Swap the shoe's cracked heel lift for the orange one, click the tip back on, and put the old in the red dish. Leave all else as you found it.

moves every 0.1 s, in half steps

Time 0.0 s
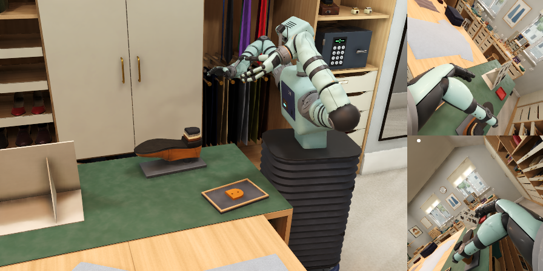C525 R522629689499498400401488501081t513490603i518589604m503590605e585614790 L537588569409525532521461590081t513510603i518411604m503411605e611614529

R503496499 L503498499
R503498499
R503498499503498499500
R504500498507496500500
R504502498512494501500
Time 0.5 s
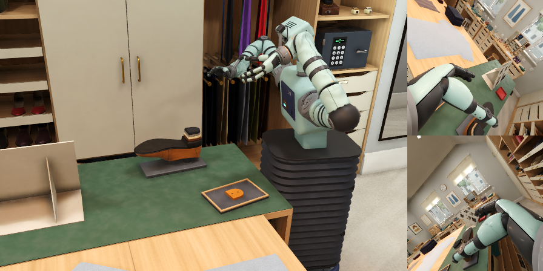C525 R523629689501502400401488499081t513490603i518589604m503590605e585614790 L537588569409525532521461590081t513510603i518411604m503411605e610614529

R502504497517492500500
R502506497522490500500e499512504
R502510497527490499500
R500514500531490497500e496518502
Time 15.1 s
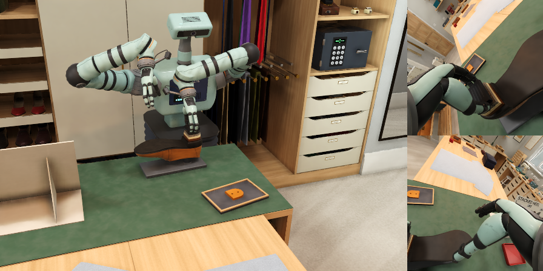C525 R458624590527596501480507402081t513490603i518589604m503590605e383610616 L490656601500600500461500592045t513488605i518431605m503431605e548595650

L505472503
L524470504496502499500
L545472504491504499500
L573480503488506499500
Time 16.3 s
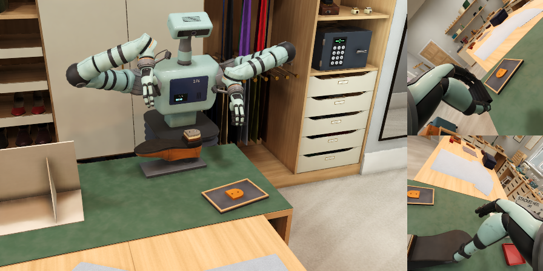C525 R458624590527596501480507402081t513490603i518589604m503590605e382610616 L536651600500595469478530593045t513488605i518432605m503431605e591598674

R502498504 L539502502491504499500
R513508506499496502500 L519500501
R527520511498490503500 L504498501498500499500
R542530516497484508500 Lt503460485i498527493m501515497
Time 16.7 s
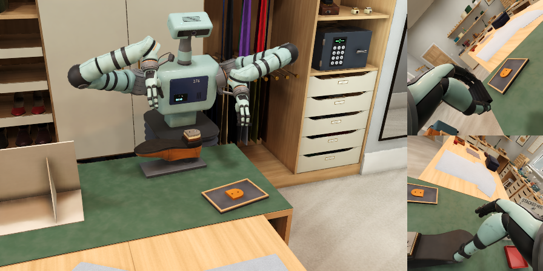C525 R462627591525597501485505401081t513490603i518589604m503590605e384610614 L540651600501594466479533592045t513488605i518432605m503431605e595600678

R554538520496480509500
R562544523497474512500
R564544524497470512500
R559540523495470511500
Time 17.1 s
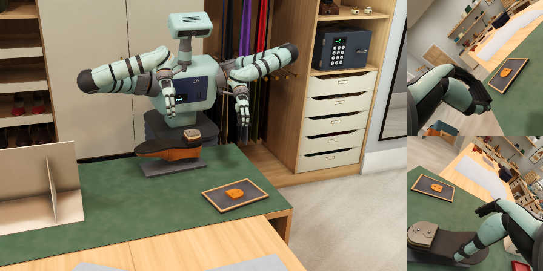C525 R475637596515599503505502400081t513490603i518589604m503590605e395613607 L540651600501594466479533592045t513488605i516431605m504431605e594600678

R553538521495470511500 L499496504
R550536519495470514500e550518473
R545532519497470512500e549520478
R540528515496472509500e538520482
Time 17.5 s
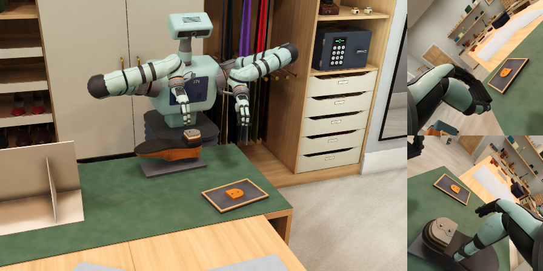C525 R486645599505600502527500404081t513490603i518589604m503590605e406616601 L540651600501594466479533592045t513488605i516431605m504431605e595600678

R533522512496478509500
R524516511497484508500
R516508508498488503500
R507502504
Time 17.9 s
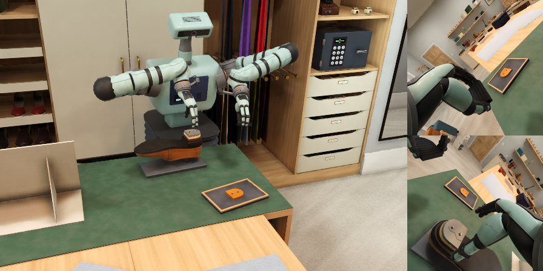C525 R491649601500600500538500408081t513490603i518589604m503590605e411617599 L540651600501594466479533592045t513488605i516431605m504431605e595600678

R501500503500498500500
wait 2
R499496502
hold
R498494503
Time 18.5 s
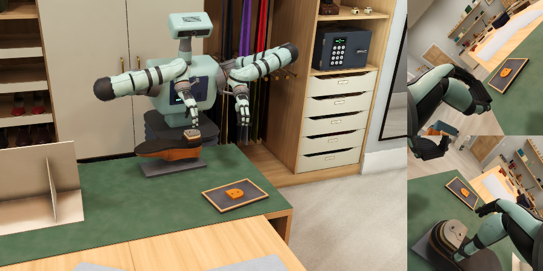C525 R491649601500600500539500408081t513490603i518589604m503590605e411617599 L540651600501594466479533592045t513488605i516431605m504431605e595600678

L497498501
hold
R499496502
L501496503
hold
R501502503t500505501i500495501m500495500
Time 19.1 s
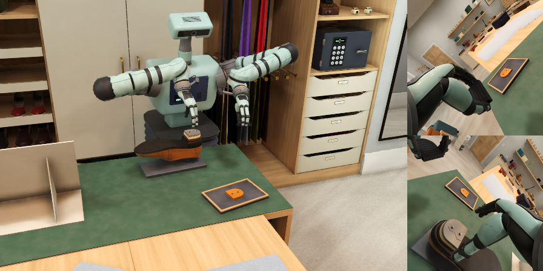C525 R490649601500600500539500408081t513490603i518589604m503590605e411617599 L540651600501594466479533592045t513488605i516431605m504431605e594600678

R501514503t500510501i500490501m500489500
R502528504t500508501i500494501m500489500
R503534502t500505500i500495500m500495500e502514497
R502534501t500502500i500499500e498508499
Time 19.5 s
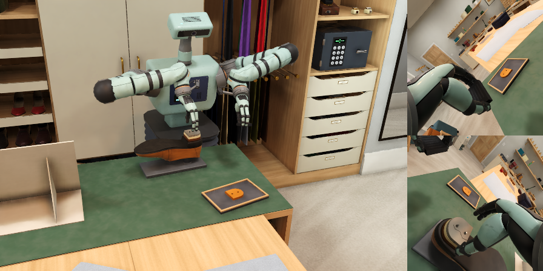C525 R491655601500600500539500408069t513499605i518581606m504579605e412619599 L540651600501594466479533592045t513488605i516431605m504431605e594600678

R501532503t500514501i500491501m500496500
R501524503t500502500i500498500m500498500
R499516502t500509500i500495500m500497500
R499508502t500496499i500502499m500501500
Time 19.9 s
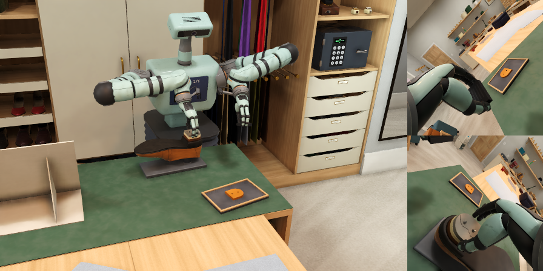C525 R491661601500600500538500408058t513505605i518575606m504577605e411622598 L540651600501594466479533592045t513488605i516431605m504431605e594600678

hold
Rm500501500
Rt500497500 Lt502460485i501528493
hold
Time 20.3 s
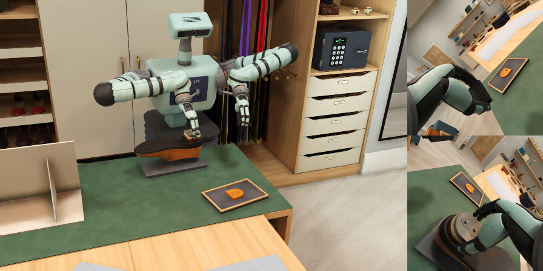C525 R491661601500600500539500408062t513502604i518577605m504577605e411622598 L540651600501594466479533592045t513488605i517431605m504431605e594600678

Rt500506500i500494500m500495500
Rt500505500
Rt500505500m500495500
Rt500505500i500495500m500495500
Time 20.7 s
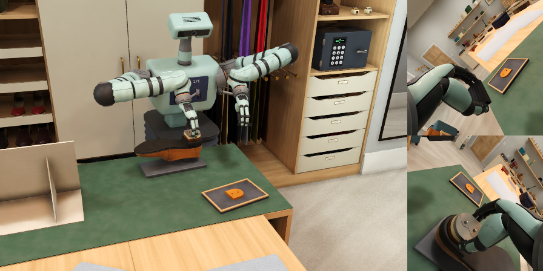C525 R491661601500600500539500408054t513506604i518572605m504573605e411622598 L540651600501594466479533592045t509488604i519432605m505430606e594600678

Ri500495500m500495500 Lt507460486i498527494m499517496
Rt500499500i500499500m500495500
Rt500502500i500498500m500499500
Rt500509500i500495500m500499500
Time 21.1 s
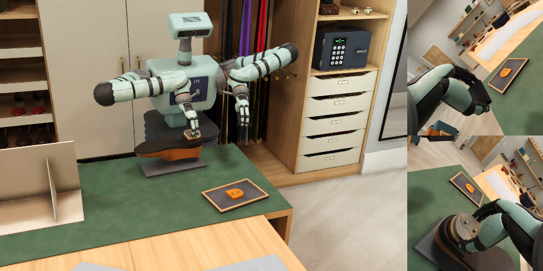C525 R491661601500600500539500408051t513507605i518570605m504570606e411622598 L540651600501594466479533592045t511488604i519432606m504430606e594600678

Rt501515499i500492499m500497499 Lt507460485i498527493m500516496
Rt501515499i500491499m500496499
R501492503i500490499m500494499
R501482503
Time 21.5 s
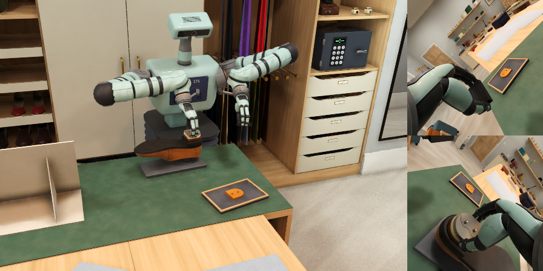C525 R491661601500600500539500408048t513509605i518569605m504570605e411622598 L540651600501594466479533592045t514488605i517432605m503431606e594600678

R498470503
R496460502t501514498
R485458497497502501500
R461462486494506498500
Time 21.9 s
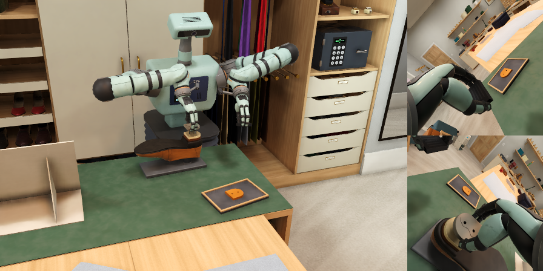C525 R490653600500600499538499408048t513509605i518569605m504570605e410617600 L540651600501594466479533592044t514488605i517431605m503431606e594600678

R435464475491510499500
R415464469490512500500
R405464465488512499500e407494548
R404464464487514498500
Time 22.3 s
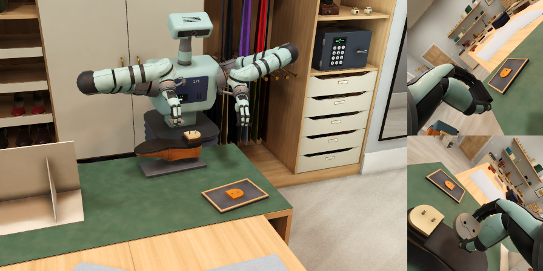C525 R473646593501600492530492405048t513509604i518569605m504570605e392614608 L540651600501594466479533592044t514488605i517431605m503431606e595600678

R405464462487514498500 Lt502460485m500515496
R405464462488514499500
R404468464488514499500
R401476465490514500500
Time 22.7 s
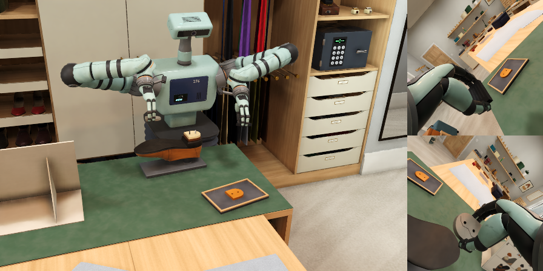C525 R452639584501598483520483404048t513509604i518569605m504570605e373611626 L540651600501594466479533592044t513488605i517432605m503431605e595600678

R399486468493516500500
R398496469493516500500
R398506469496516499500
R400516473498514499500
